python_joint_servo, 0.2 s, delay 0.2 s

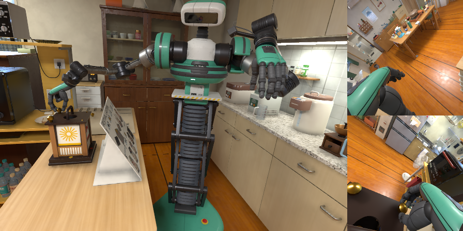R joints -36 56 43 102 29 -84 70, 289 -667 1064, 0 0 -100, 14 -99 0, 17, tips 13 31 123, 25 63 125, 6 62 124, -10 43 56, -22 41 51. L joints 61 33 -35 103 41 -103 37, 535 167 1268, 0 0 -100, -100 0 0, 96, tips 15 12 123, 21 -106 124, 4 -106 125, -13 -107 122, -28 -104 102. Torso joints 436. Base. Camera 1145 -35 1367, -95 -8 -32, -10 99 6
right.servo_j([-0.623, 0.982, 0.746, 1.783, 0.507, -1.469, 1.229])
right.gripper.move(0.017)
right.move_thumb(0.013, 0.031, 0.123)
right.move_index(0.025, 0.063, 0.125)
right.move_middle(0.006, 0.062, 0.124)
right.move_ring(-0.010, 0.043, 0.056)
right.move_little(-0.022, 0.041, 0.051)
left.servo_j([1.070, 0.570, -0.613, 1.795, 0.715, -1.795, 0.654])
left.gripper.move(0.096)
left.move_thumb(0.015, 0.012, 0.123)
left.move_index(0.021, -0.106, 0.124)
left.move_middle(0.004, -0.106, 0.125)
left.move_ring(-0.013, -0.107, 0.122)
left.move_little(-0.028, -0.104, 0.102)
torso.move(0.436)
base.move(0.000, 0.000, 0.000)

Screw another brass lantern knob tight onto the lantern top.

right.servo_j([-0.526, 1.033, 0.643, 1.732, 0.477, -1.617, 1.445])
right.gripper.move(0.002)
right.move_thumb(0.022, 0.059, 0.112)
right.move_index(0.021, 0.048, 0.120)
right.move_middle(0.005, 0.050, 0.119)
right.move_little(-0.021, 0.041, 0.051)
left.servo_j([1.070, 0.570, -0.613, 1.798, 0.715, -1.796, 0.655])
